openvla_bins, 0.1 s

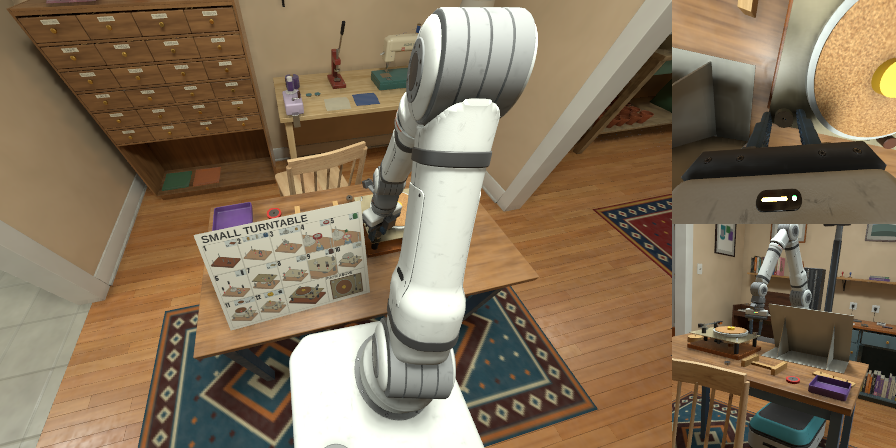R 132 31 796, 0 62 79, 84 -42 33, 36. Base. Head -11 51. Camera 1546, 0 -62 -78

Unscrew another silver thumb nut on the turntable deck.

128 128 128 128 157 163 83 128 128 128 128 128
